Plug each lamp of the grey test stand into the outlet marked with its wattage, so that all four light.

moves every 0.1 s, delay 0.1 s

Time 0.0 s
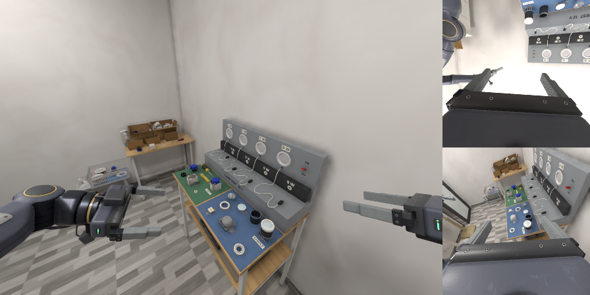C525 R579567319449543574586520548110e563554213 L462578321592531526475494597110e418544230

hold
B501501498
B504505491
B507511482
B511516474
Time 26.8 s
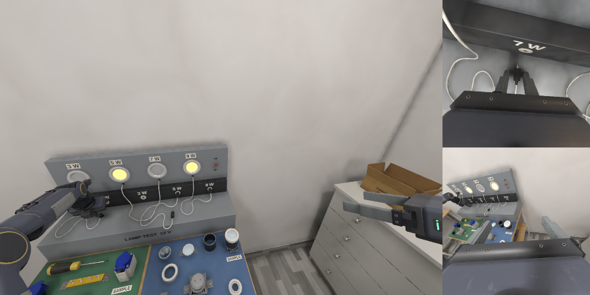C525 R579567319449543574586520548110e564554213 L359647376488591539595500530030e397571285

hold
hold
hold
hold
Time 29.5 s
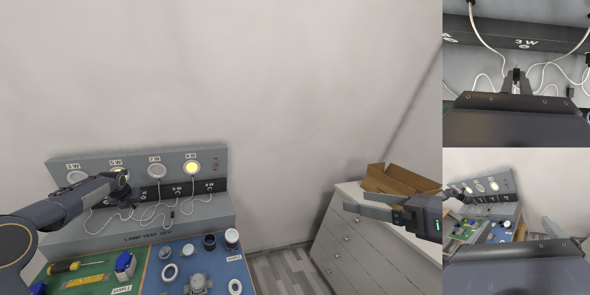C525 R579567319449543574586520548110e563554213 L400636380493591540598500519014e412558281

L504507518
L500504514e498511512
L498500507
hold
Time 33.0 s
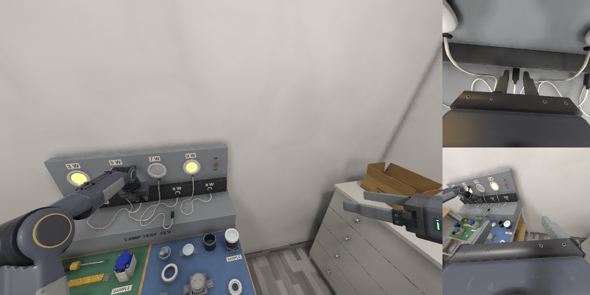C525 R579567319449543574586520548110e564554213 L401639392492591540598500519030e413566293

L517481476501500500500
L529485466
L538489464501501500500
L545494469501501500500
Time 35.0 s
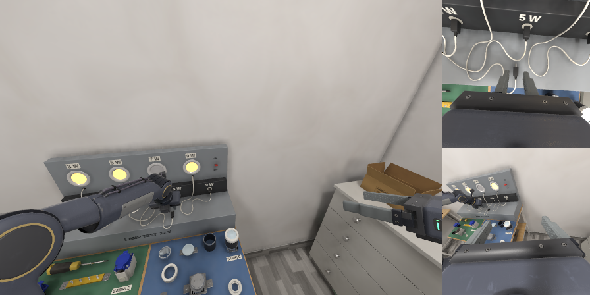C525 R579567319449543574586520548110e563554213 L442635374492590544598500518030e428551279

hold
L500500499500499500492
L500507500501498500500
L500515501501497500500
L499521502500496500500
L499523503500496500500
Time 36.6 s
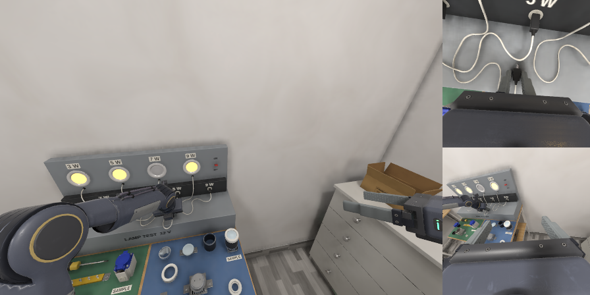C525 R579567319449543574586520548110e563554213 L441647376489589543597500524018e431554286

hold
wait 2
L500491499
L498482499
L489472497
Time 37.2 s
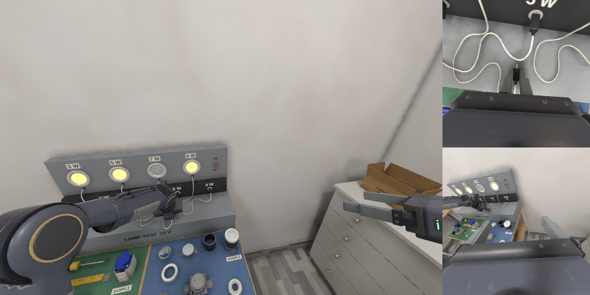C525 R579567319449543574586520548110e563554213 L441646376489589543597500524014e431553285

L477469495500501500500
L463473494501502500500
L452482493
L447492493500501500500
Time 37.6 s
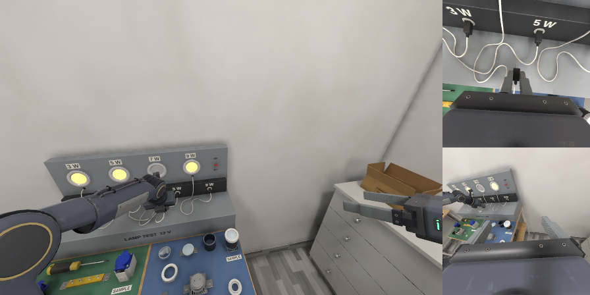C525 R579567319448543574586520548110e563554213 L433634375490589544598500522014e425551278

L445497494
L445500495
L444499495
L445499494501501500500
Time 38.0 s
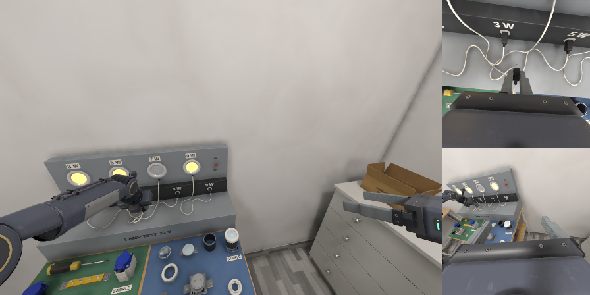C525 R579567319448543574586520548110e563554213 L411632372490589544598500521014e417551274

L446499494
L446500494
L446500494
L448501496500501501500
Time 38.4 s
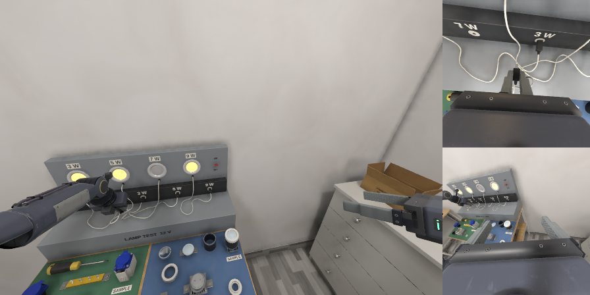C525 R579567319448543574586520548110e564554213 L388632370491589545598500520014e409554272

L451503500
L460508507e480519512
L469512513
L477513517
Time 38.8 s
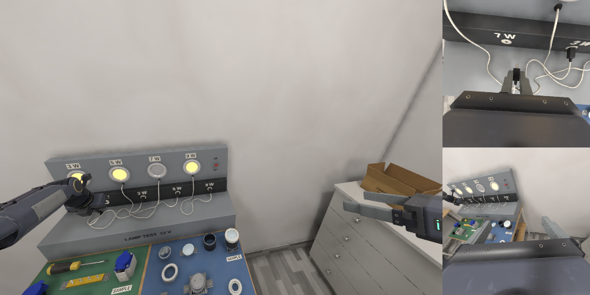C525 R579567319449543574586520548110e564554213 L368634371491589545598500519014e401561274

L484511517
L490507516
L496503513
L499500507
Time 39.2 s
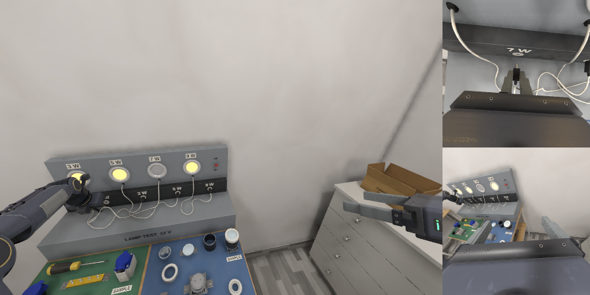C525 R579567319449543574586520548110e564554213 L360639378491589545598500519014e397569282

L500499502
hold
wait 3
L501498499
hold
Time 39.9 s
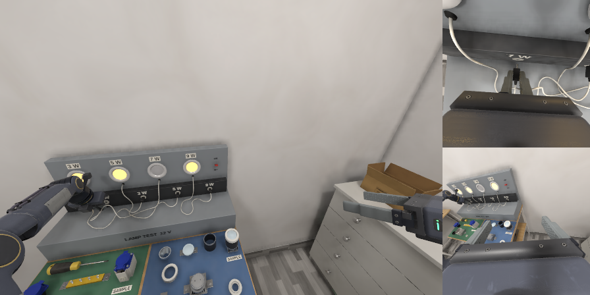C525 R579567319449543574586520548110e564554213 L359640380491589545598500519014e396570284

hold
hold
L500499502500500499500
L500499504
L500500505
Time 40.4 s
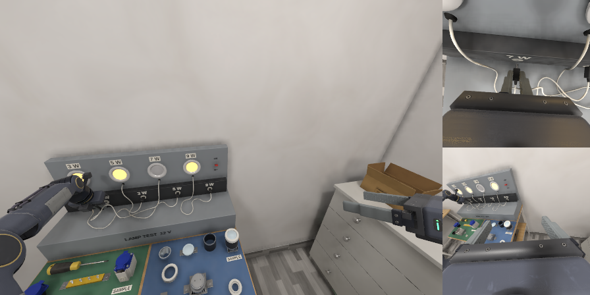C525 R579567319449543574586520548110e564554213 L360639381492589545598500519014e396571284

L500499506
L499499507
L499499508
L498498508
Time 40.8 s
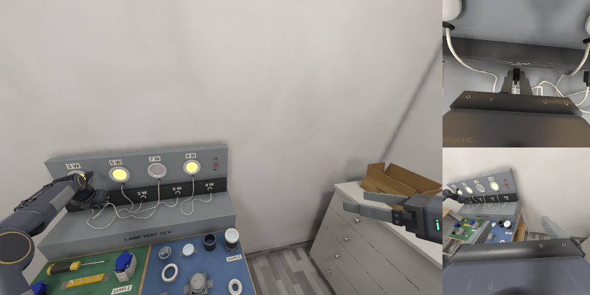C525 R579567319449543574586520548110e564554213 L359640383492589544598500519014e396573287

L498498510
L498499512
L498499514502500501500
L498499511
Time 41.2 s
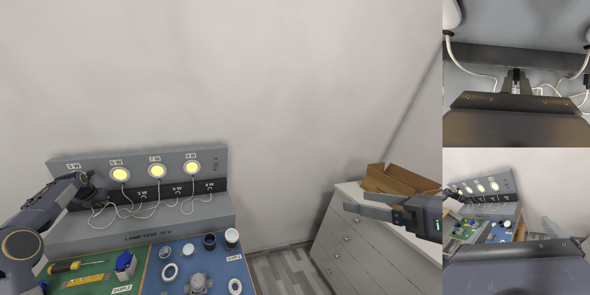C525 R579567319449543574586520548110e563554214 L359640385492590543598499519014e396576290

hold
L499499506
L500499502
L501499500
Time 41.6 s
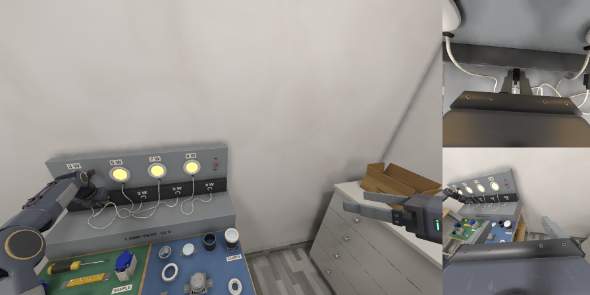C525 R579567319449543574586520548110e564554214 L359640385492590543598500519014e396577291

L501499499
L501498499
hold
hold
L501498499500500500516
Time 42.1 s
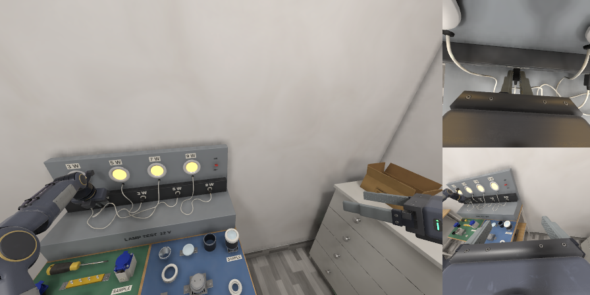C525 R579567319449543574586520548110e564554213 L359640384491589544598500519014e397575288

hold
hold
hold
hold
hold
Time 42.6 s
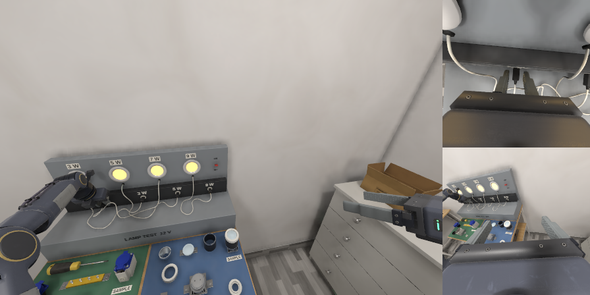C525 R579567319449543574586520548110e564554213 L359639384491589544598500519030e397575289

L501496498
L501490497
L502482490501500500530
L504478480
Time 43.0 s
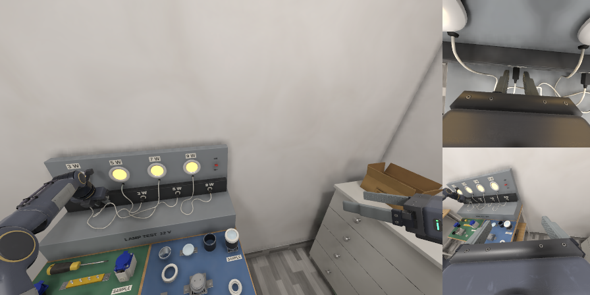C525 R579567319449543574586520548110e564554213 L359637384491589544598500519030e397574288

L506475469
L508477461
L509478456
L509479455
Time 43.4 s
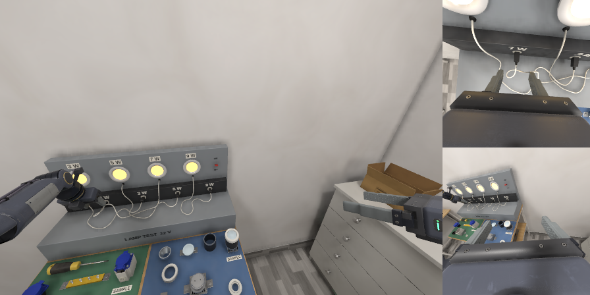C525 R579567319449543574586520548110e564554213 L362627370491589545598500519060e399563276

L509479456
L508480458
L507483464
L505488475
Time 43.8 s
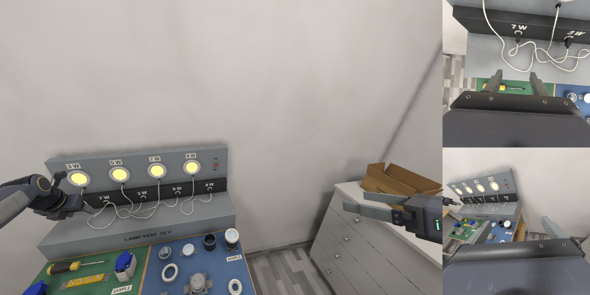C525 R579567319449543574586520548110e564554213 L365619353491589545598500519060e404553259

L503494486
hold
hold
L500499500
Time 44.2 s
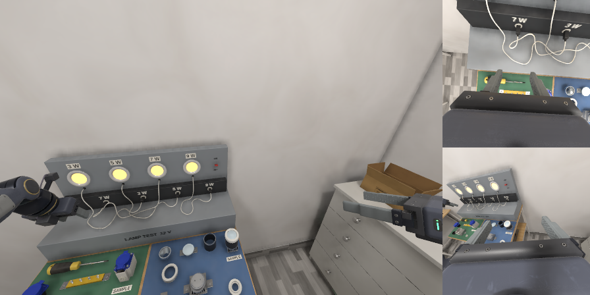C525 R579567319449543574586520548110e564554213 L366617348492589545598500519060e407550253

hold
hold
hold
hold
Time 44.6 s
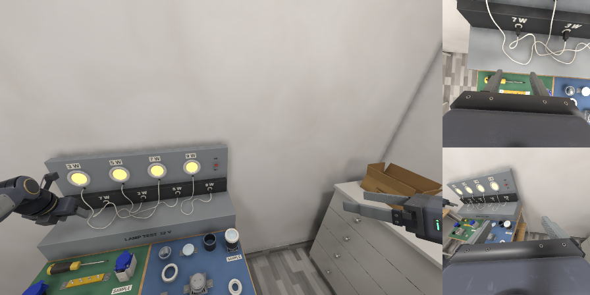C525 R579567319449543574586520548110e564554213 L366617348492589545598500519060e407550253

hold
hold
hold
hold
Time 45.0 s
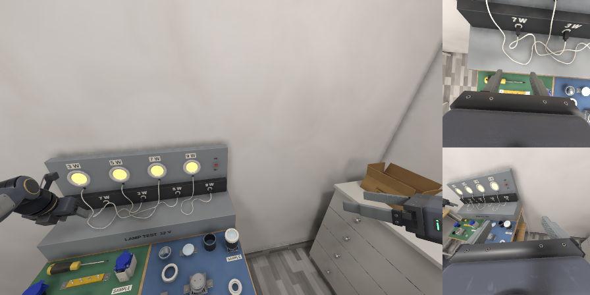C525 R579567319449543574586520548110e564554213 L366617348492589545598500519060e407550253

done
